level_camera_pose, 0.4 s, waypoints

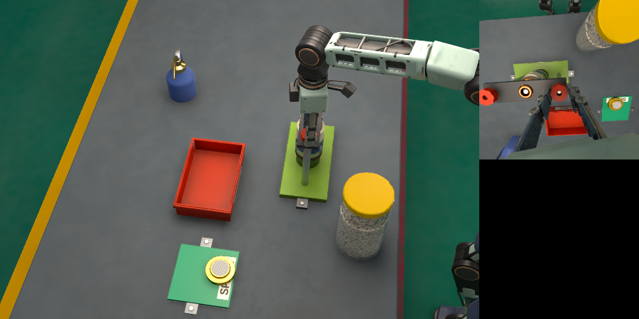R 123 1176 945, 1 100 0, 3 0 -100, 37. Camera 1416, -3 80 59, 100 4 0
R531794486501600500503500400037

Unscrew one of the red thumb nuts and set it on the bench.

R531794486501600500506500400000
